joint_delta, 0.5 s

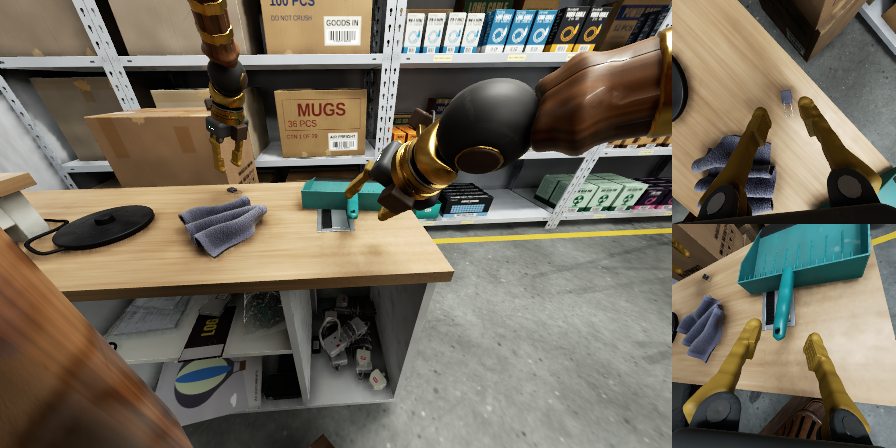R joints 88 -6 69 83 49 28 -81, 447 246 96, 30 69 -65, 43 -71 -55, 55. L joints 119 28 -34 75 -3 -30 -111, 403 670 88, -7 37 -93, 97 25 2, 36. Torso joints 225. Camera 153 60 268, 63 56 -54, 66 -75 -1

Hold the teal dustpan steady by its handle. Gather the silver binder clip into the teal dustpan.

R453495517471422487511500 L471508510484483521481500
